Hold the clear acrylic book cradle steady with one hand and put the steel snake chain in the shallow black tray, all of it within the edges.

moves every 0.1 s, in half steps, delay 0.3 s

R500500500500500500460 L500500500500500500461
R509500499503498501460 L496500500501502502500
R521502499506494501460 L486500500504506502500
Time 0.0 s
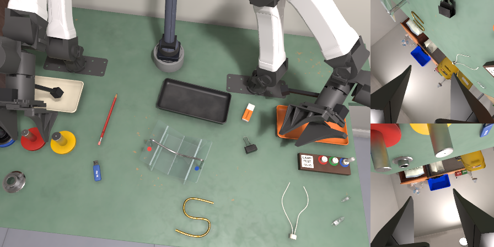C567 R416659303497542409599491493075 L577662306450542424575565487075

R549500500511484503500 L468500499510516508500
R585500501519474504500 L445498495517528513500
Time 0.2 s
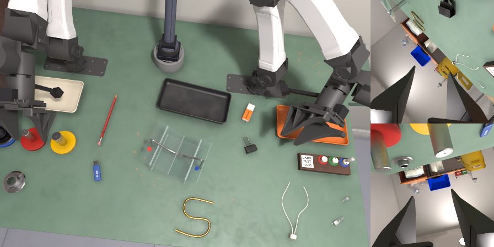C567 R416659303497542409599491493045 L577662306450542424575565487039

R623496500526462507500 L418498493528542518500
R652494501532454510500 L401494489536552520500
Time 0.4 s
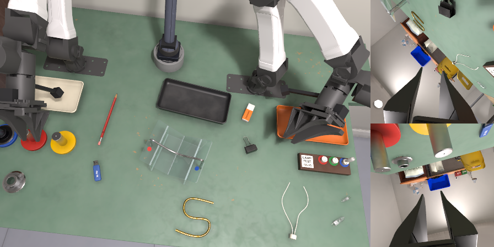C567 R418659303499542409599491495028 L576662305449542425574565486036

R667494503537450514500 L388492488542558518500
R673500509541448519500 L380494490548562517500
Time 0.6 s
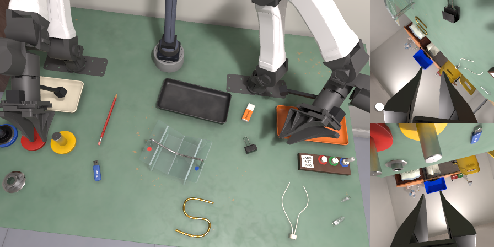C567 R425659303506546412600492503028 L572663305441542431570569482036

R674506513544446524500 L376498495553562514500
R676508517543446527500 L377500500556562510500
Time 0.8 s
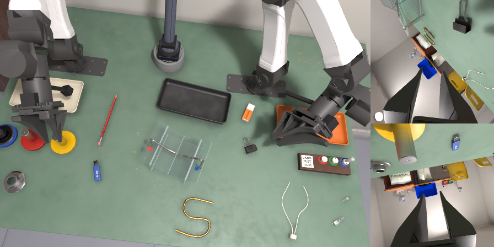C567 R437658302517551416598494516028 L564662304430543443564573477036

R677510518541444531500 L382504501555558505500
R678510520540442534500 L392504502550554501500
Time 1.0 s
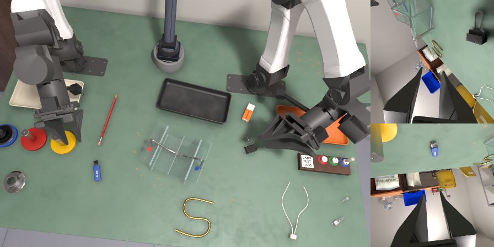C567 R451657302526558423595496529028 L556661303420545459557578474036

R678514520538438538500 L408506504544546498500
R675518520538434542500 L429506504536534496500
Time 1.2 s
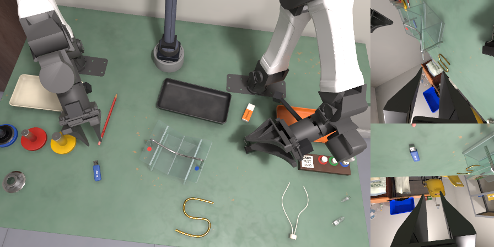C567 R464657302533566432591497542028 L548661302414546477551582474036

R664524520535432544500 L454504505528522496500
R650530521533432545500
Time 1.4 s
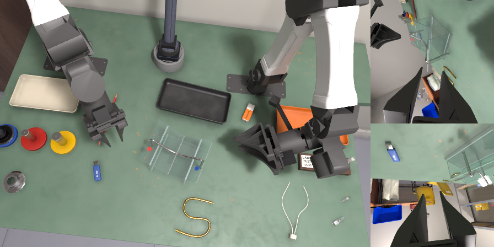C567 R477657302538572442584499554028 L540662302412547492547585476036

R620534526530438540500
R585536529527448535500
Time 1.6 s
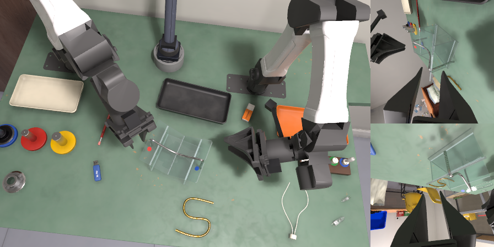C567 R490657301540578451576502565028 L536662302412547502545586477036

R547532530521462529500 L500504496
hold
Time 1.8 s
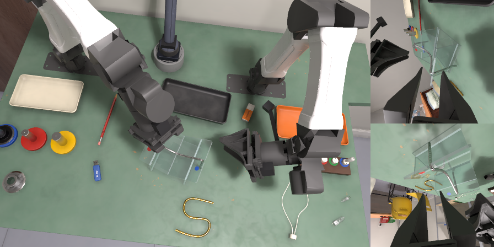C567 R502657301540583460566504575028 L534662303412547506545587480036

hold
hold
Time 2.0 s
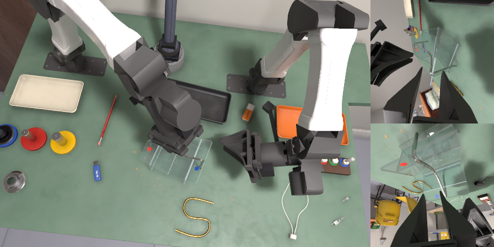C567 R508659302538587468558504581028 L534662303412547506545587481036

hold
L496510493504502495500
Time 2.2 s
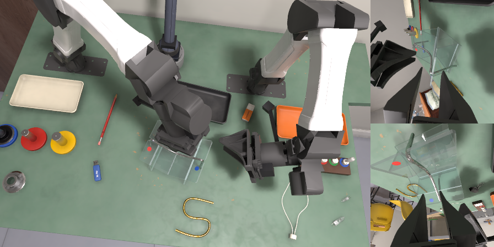C567 R508661303536589471555505583028 L534662303412547506545587482036

L490518495507502493500
R505504504504496502500 L477530498514502491500
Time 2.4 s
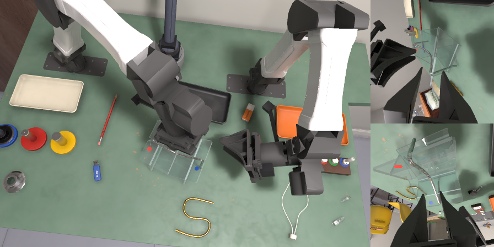C567 R507661304535590473554505584028 L534662303412547506545587482036

L466540498520502490500
L460546499521500489500
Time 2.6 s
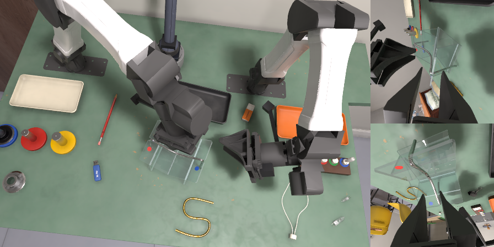C567 R507661304534590473554505584028 L534662304412547507545588482036

L456552502520500490500
L457550506518498491500
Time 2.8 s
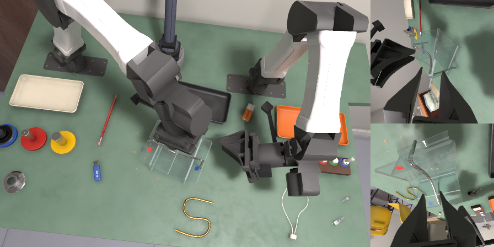C567 R507661304534590473554505584028 L532663304412547509546588484036

R505508504 L460546508
L467540507
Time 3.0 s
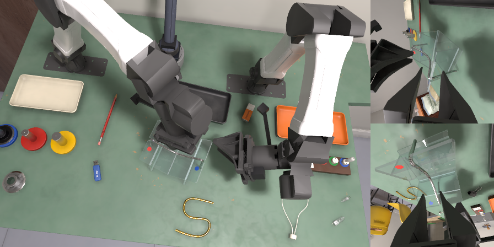C567 R507660304534590473554505584028 L529665304413548512547588487036

L473532503
L483526499
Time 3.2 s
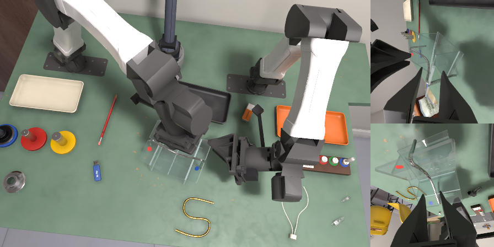C567 R507660304534590473554505584028 L527667304414548513547587490036

hold
hold
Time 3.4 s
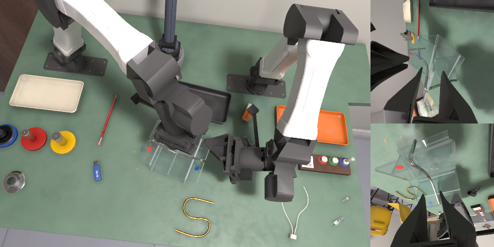C567 R507660304534590473554505584028 L524669305414549514548587491036

hold
R506516501 L499508503498498497494
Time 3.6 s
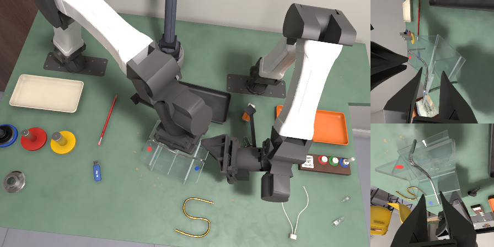C567 R507660304534590473554505584028 L523669305414549513548587491036

R506526498504498500500 L499502503496498498500
R508546495504500495500 L499500503496498498494
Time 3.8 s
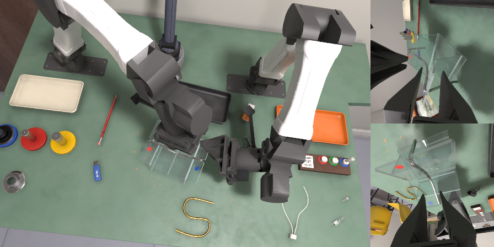C567 R507660304534590473554505584028 L523670304414549513548587491036

R511566491506502491500
R515582490506504491500 L500496500494500499494
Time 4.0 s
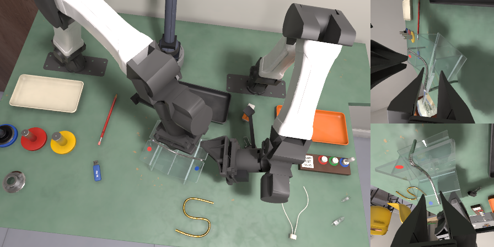C567 R507661304534590473554505584028 L523670304413549512548587491030

R519586488508506490500
R522574482505506490500 L499498503496500498494
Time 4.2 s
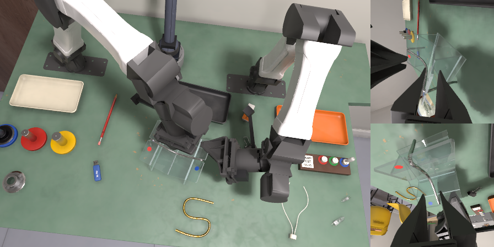C567 R507662304535590473554504584028 L523670304413549512548587491024

R525562480
R522550482 L499500503496500498496
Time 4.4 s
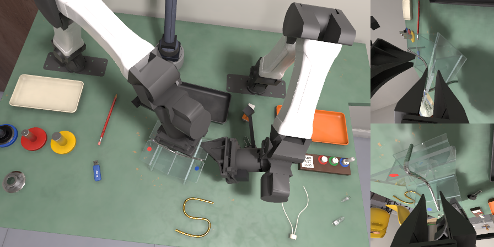C567 R507667304535590475554502584028 L523670304413549512548587491018

R518540487
hold
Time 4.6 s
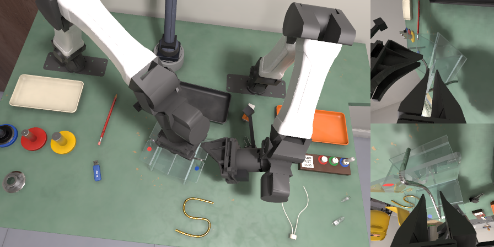C567 R508671303536590475555501583028 L523670304413549512548587491012

L500500504
hold
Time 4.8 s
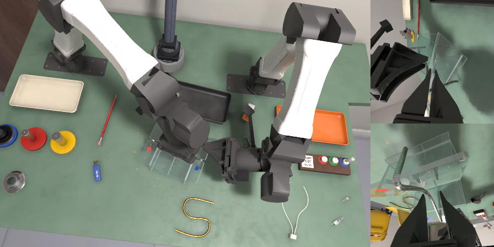C567 R510673302538589475555500583028 L523670304413549512548587490007

hold
R500524500504502500472 L500500504498500497503
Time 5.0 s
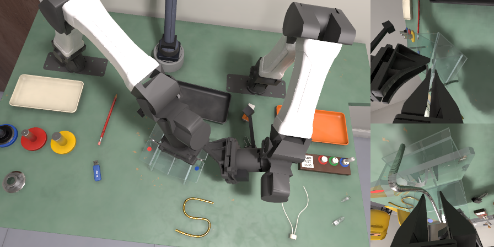C567 R511673301539589474555500583028 L523670304413549511548587490007

L500500504498500497503
L500500504498500497497
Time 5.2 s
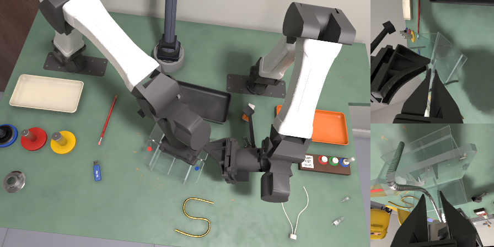C567 R511673301539588474555500583028 L523670304413549511548587490007

hold
hold
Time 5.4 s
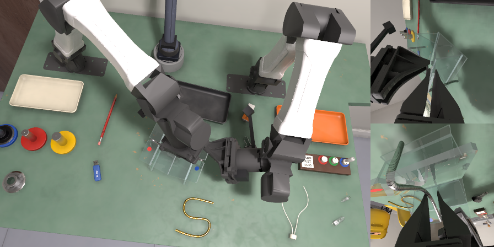C567 R511673301539588474555500583004 L523670304413549511548587490009

R498520501 L500502500499500498497
R497516502 L499504498500500500500
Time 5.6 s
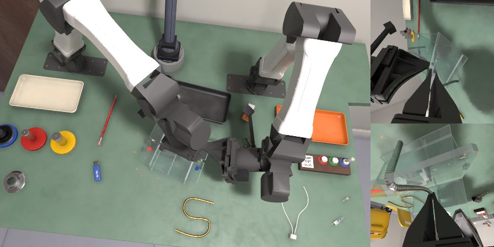C567 R511673301539588474555500583004 L523669304413549511548587490004

R497506502
R497492502 L499504498502500499505
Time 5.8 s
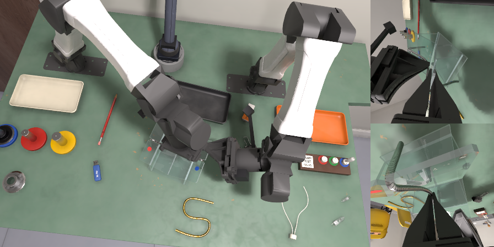C567 R511673301539588474555500583004 L523669304413549511548587490004

R497472502
R499448503
R501416502503502501500
